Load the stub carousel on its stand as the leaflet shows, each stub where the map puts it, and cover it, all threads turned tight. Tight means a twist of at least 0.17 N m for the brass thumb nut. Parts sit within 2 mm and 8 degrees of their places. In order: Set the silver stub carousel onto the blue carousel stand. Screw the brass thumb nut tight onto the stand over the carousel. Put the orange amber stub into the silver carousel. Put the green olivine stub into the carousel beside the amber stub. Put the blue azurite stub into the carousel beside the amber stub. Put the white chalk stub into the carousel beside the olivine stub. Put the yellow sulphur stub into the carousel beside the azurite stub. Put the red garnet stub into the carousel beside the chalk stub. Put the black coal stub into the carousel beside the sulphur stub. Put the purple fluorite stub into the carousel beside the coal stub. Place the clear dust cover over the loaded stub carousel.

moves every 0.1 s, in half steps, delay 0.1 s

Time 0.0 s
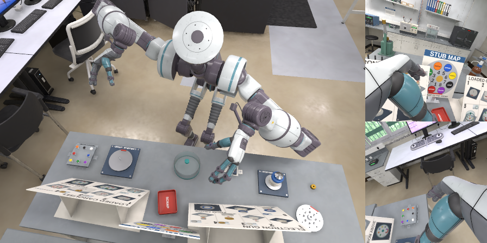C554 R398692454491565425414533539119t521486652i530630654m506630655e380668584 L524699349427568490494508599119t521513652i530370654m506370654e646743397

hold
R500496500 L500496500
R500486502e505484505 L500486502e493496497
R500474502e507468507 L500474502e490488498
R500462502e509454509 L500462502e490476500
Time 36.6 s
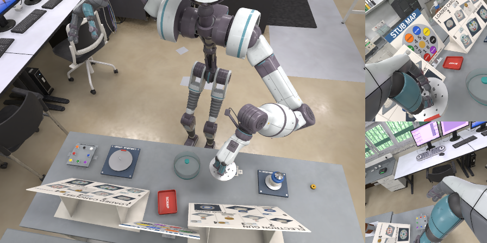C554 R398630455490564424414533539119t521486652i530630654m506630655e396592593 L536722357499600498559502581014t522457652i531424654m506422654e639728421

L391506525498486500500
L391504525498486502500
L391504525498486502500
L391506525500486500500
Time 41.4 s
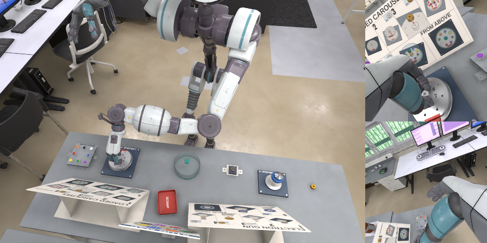C554 R398630455491564424414533539119t521486652i530630654m506630655e395593594 L410766389500600497509503600013t522457652i530425654m506423654e527728413

L500506500
L500498500
hold
hold
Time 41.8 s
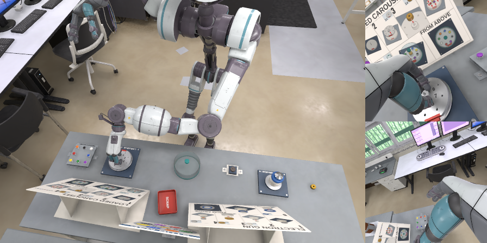C554 R398630455491564424414533539119t521486652i530630654m506630655e395593593 L410766390500600497509503600013t522457652i530425654m506423654e527727412

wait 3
L500500500t500493498i499504499m500504498
Lt500499500i500501500m500501500
Lt500501500i500499500m500499500
L500502500
Lt500501500i500499500m500499500
Li500499500m500499500
Lt500505500i500495500m500495500
Lt500511500i500491500m500492500
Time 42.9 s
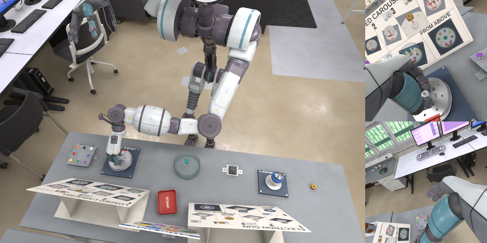C554 R398630455491564424414533539119t521486652i530630654m506630655e395593593 L410766389500600497509503600017t522459653i530423654m506421654e527727412

Lt500513500m500494500
Lt500512501i500496501m500498500
Lt500509501i500500501
hold
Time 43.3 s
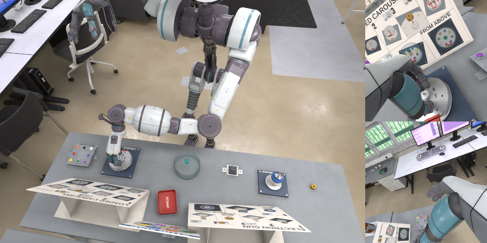C554 R398630455491564424414533539119t521486652i530630654m506630655e395593593 L410766389500600497509503600035t522469652i530414654m506414654e527727412

L500492502t500509500i500497500m500496500
L500470502t499509500i500496500
L500448500t500503500
L500438500t500497500
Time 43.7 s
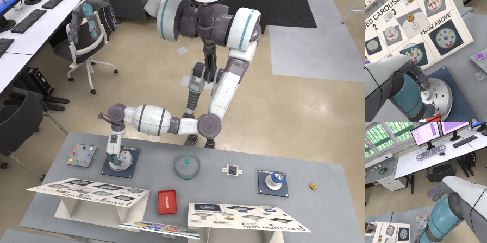C554 R398630455491564424414533539119t521486652i530630654m506630655e395593593 L410764390500600497509503600047t521478653i530412655m505411654e527727412

L500450500t500495500
L500474500t500496500
L500494500
hold
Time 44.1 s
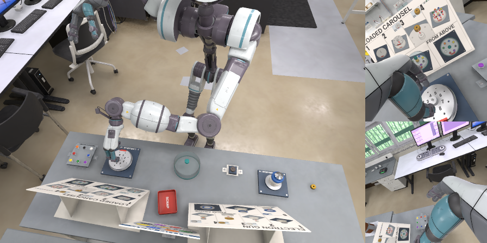C554 R398630455491564424414533539119t521486652i530630654m506630655e395593594 L410754390499600497509503600044t521475653i530411655m505410654e525724410

hold
Li500498500
Lt499508502i498489502m501510494
Lt499522502i495478502m501526476
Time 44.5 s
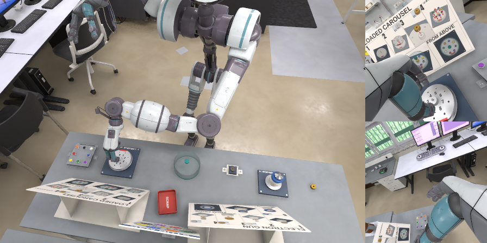C554 R398630455491564424414533539119t521486652i530630654m506630655e395593594 L410754390500600497509503600046t521476653i530407656m506413653e525724410

Lt500529501i493468499m502534453
Lt501529498i494472496m502523454
Lt501519497i496483496m502508466
Lm501502487
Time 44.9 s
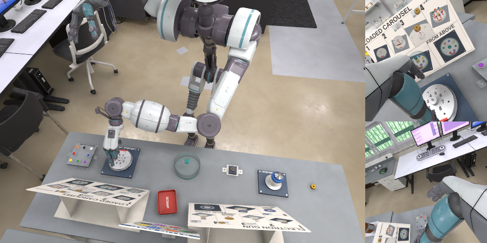C554 R398630455491564424414533539119t521486652i530630654m506630655e395593593 L410754390500600497509503600077t521508654i523374654m508446604e525724410

Lt500504499m500500494
Lm500500497
hold
L506494499502504500500t500497501i500503501
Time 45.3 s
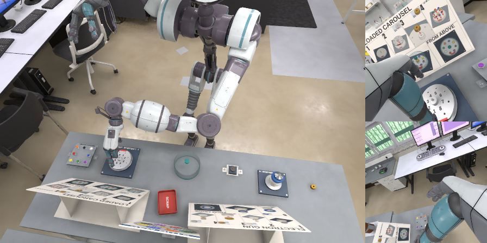C554 R398630455491564424414533539119t521486652i530630654m506630655e395593593 L410754390500600497509503600084t522514652i522372653m508446594e525724410

L522482497500508500500t500494501i500507501
L545470493500516500500t500491501i500509501e552492468
L573458489500524500500t500490500i500510500e584490455
L595450485500530500500t499490500i499509500e607490449
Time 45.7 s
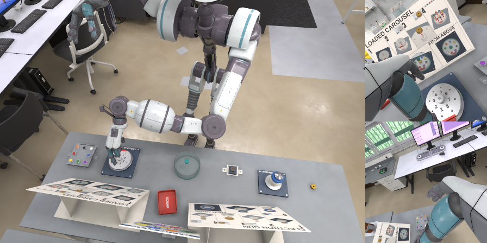C554 R398630455491564424414534538119t521486652i530630654m506630655e395593594 L416750389500600496518504598072t522506653i522381655m509446593e531723407

L603450484502534500500t499490500i499510500e618488453
L603452486502534498500t500489500i500510500e619486459
L605454486502530498500t500490499i500511494e618484467
L607462485502526498500t501490494i502511488e620486475
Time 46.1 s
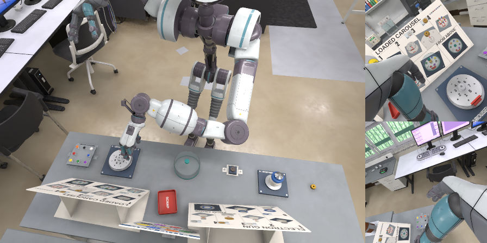C554 R398630455491564424414533538119t521486652i530630654m506630655e395593594 L437739386499600496540505591052t521493653i521394654m509446593e554720397

L609470483502520500500t502489487i503510484e621486483
L611476483504514499500t502489483i503508487e620488491
L613482484504510499500t501493487i502508493e619488498
L613484482502508498500t501494492i501503497e620484504
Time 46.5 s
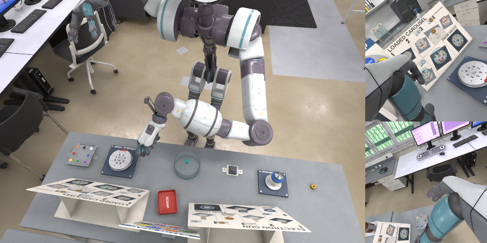C554 R398630455491564424414534538119t521486652i530630654m506630655e395593594 L459732382498600496552504585030t524478638i525409637m509446593e580718393

L613488482502506498500t500496497i500502499e621484511
L613490484502504500500i500502500e622480517
L615494484i500502500
L615494484t500498500
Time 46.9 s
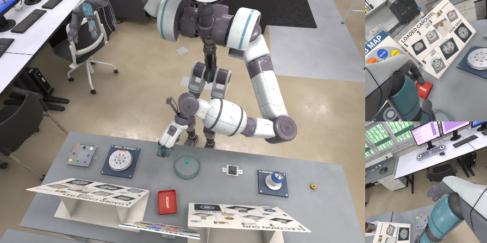C554 R398630455491564424414534538119t521486652i530630654m506630655e395593594 L483730379498600496555504583024t524473633i525412635m509446593e605714396

L613494482i500501500
L613498482500498498500t501496499i501504499m500500498
L613500482500496498500t500498500i500501500m500499500e621452548
L613500484502496500500t500499500i500499500
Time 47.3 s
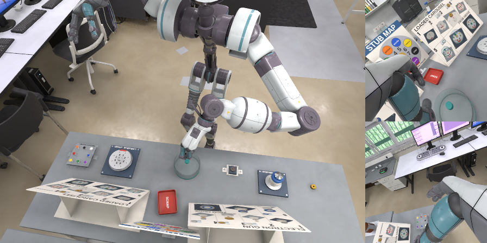C554 R398630455491564424414534538119t521486652i530630654m506630655e395593594 L507729375498600496555505583020t524470633i526415635m509446592e631709403

L613502484502496500500m500500501
L613504484502494500500
L611502483500492500500
L611504483500492500500
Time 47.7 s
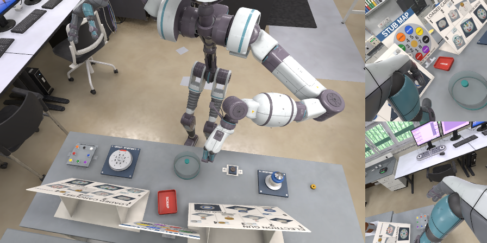C554 R398630455491564424414533538119t521486652i530630654m506630655e395593594 L531729372498600496552504586021t524470633i525413635m509446593e655696416

L611506485500494500500
L613506484500492500500
L613506482500490500500
L613508482500490500500
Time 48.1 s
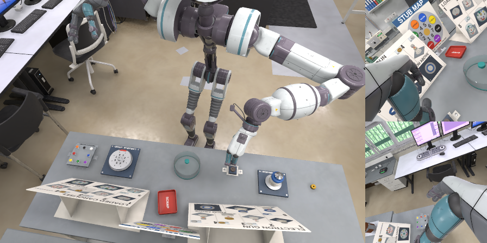C554 R398630455491564424414533538119t521486652i530630654m506630655e395593594 L555730369499600496547504588021t524470633i525413635m509446593e675676433

L611508483500490500500
L611510485500488502500e532392574
L611512485502486502500
L613514482500486500500
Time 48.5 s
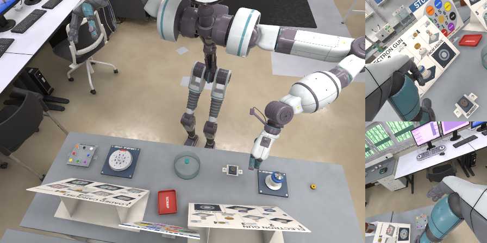C554 R398630455491564424414533539119t521486652i530630654m506630655e395593594 L578733365499600496540505592021t524470633i525413635m509446593e684652448

L611514483500484500500
L611520485500482500500
L611522485500480500500
L609524483500478500500
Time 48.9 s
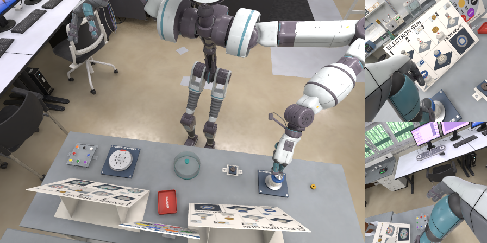C554 R398630455491564424414533539119t521486652i530630654m506630655e395593594 L602736362499600496528505596021t524470633i525413635m509446593e687636460

L607528483500476500500
L605534484500472498500
L603540484500468498500
L599544485500464498500
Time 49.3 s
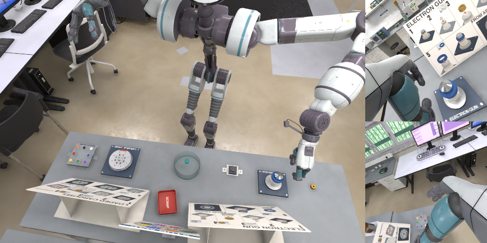C554 R398630455491564424414533538119t521486652i530630654m506630655e395593594 L624742358500600496510504599021t524470633i525413635m509446593e687630466

L591548486500462498500
L585550487498460498500
L583550487498460498500
L579556488500462498500
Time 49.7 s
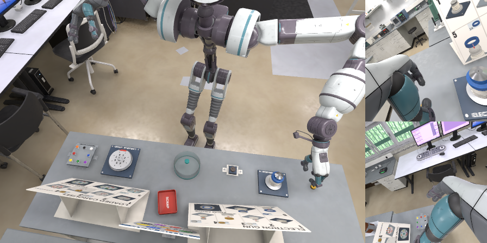C554 R398630455491564424414533538119t521486652i530630654m506630655e395593594 L644752356501600495482505598021t524470633i525413635m509446593e688634467

L573566489500464498500
L557574491500472498500
L529574493500484498500
L508558497
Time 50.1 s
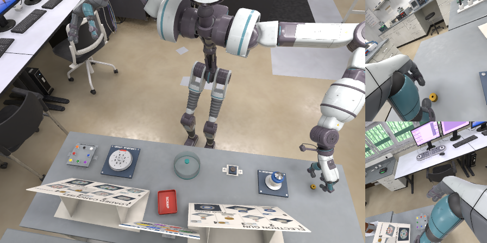C554 R398630455491564424414533539119t521486652i530630654m506630655e395593594 L658766354502600496461504592021t524470633i525413635m509446593e688641463

L498530500
hold
hold
L498500500
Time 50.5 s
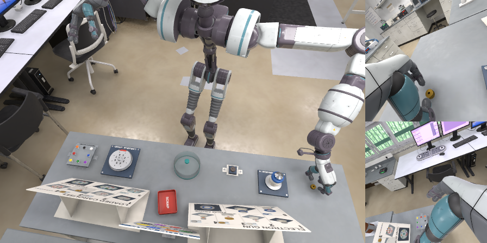C554 R398630455491564424414533539119t521486652i530630654m506630655e395593593 L658772354502600496460505591021t524470633i525413635m509446593e688645459

hold
hold
L500502498
hold
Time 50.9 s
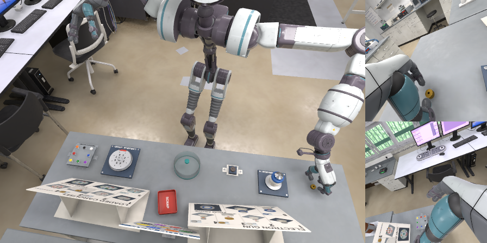C554 R398630455491564424414533539119t521486652i530630654m506630655e395593593 L658772353502600496460505591021t524470633i525413635m509446593e688645459

hold
hold
L502502498
L501506496
L501510494
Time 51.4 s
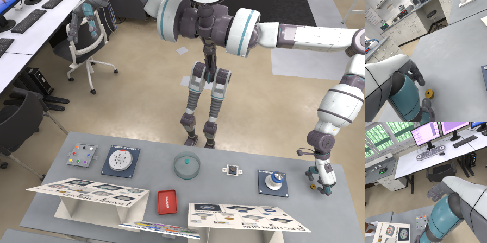C554 R398630455491564424414533539119t521486652i530630654m506630655e395593593 L658772353502600496460505591021t524470633i525413635m509446593e688646459

L501510494
L501510496
L500512498
L500512500
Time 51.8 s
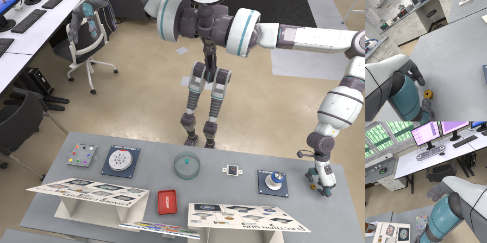C554 R398630455491564424414533539119t521486652i530630654m506630655e395593593 L659774352502600496460505591021t524470633i525413635m509446593e688647458

L500512500
L500510500
L500512500
L500512500
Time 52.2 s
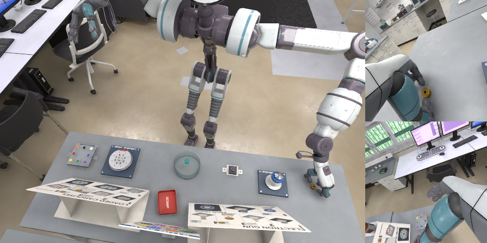C554 R398630455491564424414533539119t521486652i530630654m506630655e395593593 L659777352502600496460505591021t524470633i525413635m509446593e687649457

L500512500
L500512500
L500500500
hold
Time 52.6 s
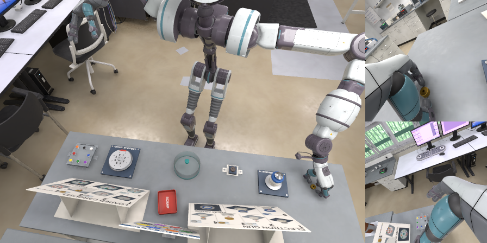C554 R398630455491564424414533539119t521486652i530630654m506630655e395593593 L659778352502600496460505591020t524470633i525413635m509446593e687650456

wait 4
L500502500t500499500i500501500
L500504500
Lt501495499i501505499m500500498
Lt501491498i501508497m500501496
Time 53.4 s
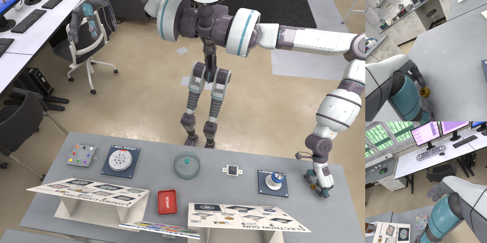C554 R398630455491564424414533539119t521486652i530630654m506630655e395593593 L659778352502600496460505591020t524470633i525414635m509446593e687650456

Lt501489497i501510496
Lt501491497i501508497m500500496
Li501506499m500500496
Lt501494499m500500496
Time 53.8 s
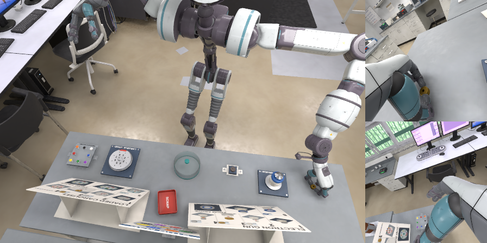C554 R398630455491564424414533539119t521486652i530630654m506630655e395593593 L659779352502600496460505591007t525461631i527422632m509446589e687650456

L500494500t501493499i501507499m500500496
L500488500t501492498i501508498m500500496
L500482500t500491497i501509497m500500496
L502476500t501490497m500500496
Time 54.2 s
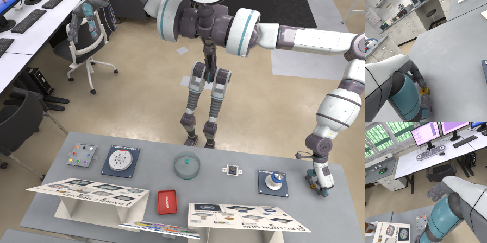C554 R398630455491564424414533539119t521486652i530630654m506630655e395593593 L659778352502600496460505591006t525461632i527423634m509446583e687649456

L502468500m500499497
L500466500t502490496i502509496
L498480500i502510496m500498499
L500494500
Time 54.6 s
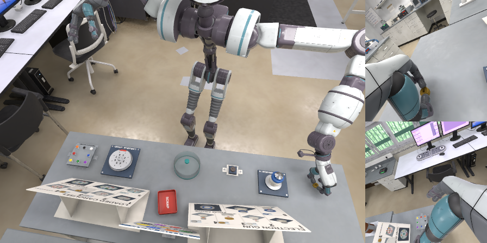C554 R398630455491564424414533539119t521486652i530630654m506630655e395593593 L659771352502600496460505591006t524460633i527423634m509445579e688645459

hold
hold
hold
L500498500
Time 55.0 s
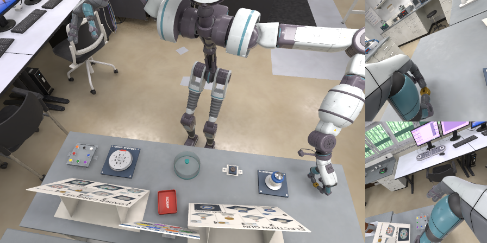C554 R398630455491564424414533539119t521486652i530630654m506630655e395593593 L659771352502600496460505591007t524461633i527423634m509444579e688645459

L500496502
hold
hold
hold
L498484498
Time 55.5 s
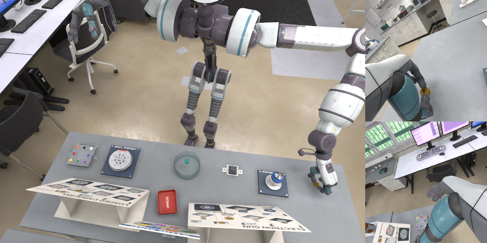C554 R398630455491564424414533539119t521486652i530630654m506630655e395593593 L659770352502600496460505591007t524461633i527423634m509444579e688645459

L492464499500502500500
L471444498500506500500
L447436496500510500500
L432426492500512500500
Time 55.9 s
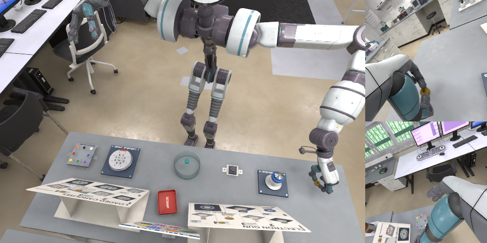C554 R398630455490564424414533539119t521486652i530630654m506630655e395593593 L656764352502600496461505592007t524461633i527423634m509444579e688642461

L424422492500514500500
L418422491500516502500
L414426493500516502500
L409436498500514500500
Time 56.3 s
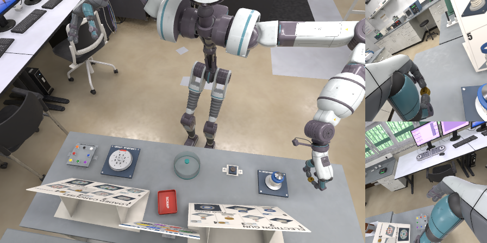C554 R398630455490564424414533539119t521486652i530630654m506630655e396593593 L641748350502600495471506595007t524461633i527423634m509444579e688638463

L401448503502514500500
L394462506502514502500
L392470509500512502500
L391478513500512500500
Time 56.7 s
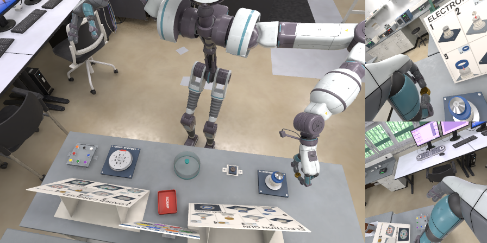C554 R398630455490564424414533539119t521486652i530630654m506630655e396593593 L620736351501600495481505598007t524461633i527423634m509444579e687641459

L391484515500510500500
L389488515500510500500
L387492516500510500500
L387496518500510500500
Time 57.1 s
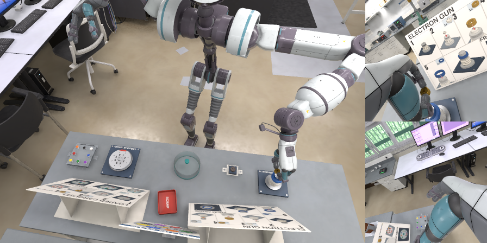C554 R398630455490564424414533539119t521486652i530630654m506630655e396593593 L597733354501600495488505599007t524461633i527423634m509444579e685653449

L388500520500510500500
L388502520500508500500e454588428
L388506520500508500500
L388506521500508500500
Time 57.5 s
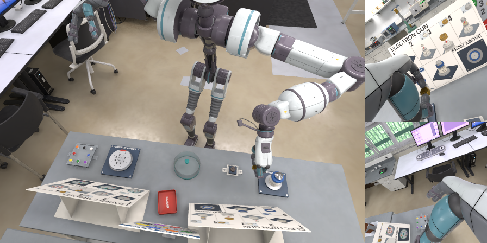C554 R398630455490564424414533539119t521486652i530630654m506630655e396593593 L573732358500600495495505600007t524461633i527423634m509444579e677671435

L388510523502508500500
L390508521500508500500
L388510521500508500500e413574433
L388512522500508500500e407568436
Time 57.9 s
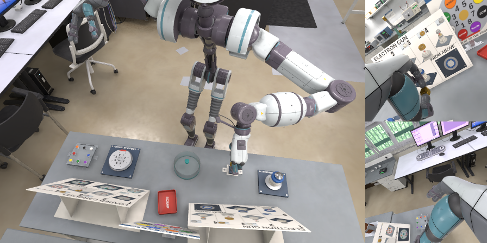C554 R398630455490564424414533539119t521486652i530630654m506630655e396593593 L549734362500600495501505600007t524461633i527423634m509444579e662689420

L388512521500508500500e402564440
L390514523500506500500e398560445
L390510523500506500500
L390512521500508500500
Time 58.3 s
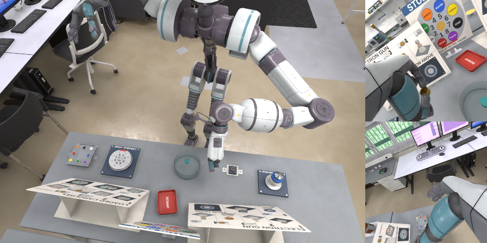C554 R398630455490564424414533539119t521486652i530630654m506630655e396593593 L526737367499600495506505600007t524461633i527423634m509444579e641703407

L390514521498508500500
L390514523498506500500e392536466
L388514523500506500500e390528469
L390516521500506500500e391526475
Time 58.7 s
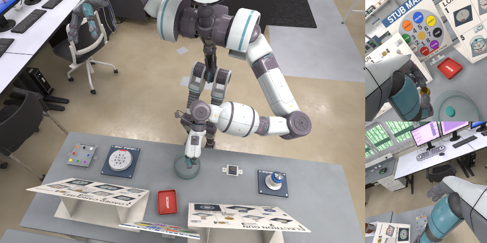C554 R398630455490564424414533539119t521486652i530630654m506630655e396593593 L503739371499600495511505599007t524461633i527423634m509444579e618713399

L390518521500506500500e392526482
L390518521498506500500e393524488
L390516521498506502500e394520492
L392520521e396518498
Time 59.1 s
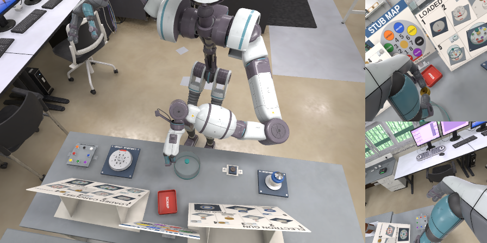C554 R398630455490564424414533539119t521486652i530630654m506630655e396593593 L479743376500600495515505599007t524461633i527423634m509444579e595718395

L392520521500504502500e397514502
L390522521498504500500e398510506
L392528521498504500500t503490496e400512509
L392526519498504502500e403510513
